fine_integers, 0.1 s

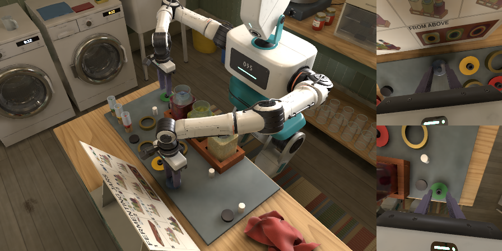R 348 -307 945, 0 0 -100, 0 -100 0, 45. L 597 109 922, 0 0 -100, 0 -100 0, 39. Base. Camera 887 640 1824, -40 -57 -72, -80 60 -3
34769,-30665,94511,-31402,29,-8,4476,59688,10877,92241,-31405,-54,29,3868,0,0,0

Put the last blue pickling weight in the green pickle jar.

34760,-30669,94499,-31412,47,-14,4476,59625,10805,92191,-31416,-49,31,0,-1,2,1
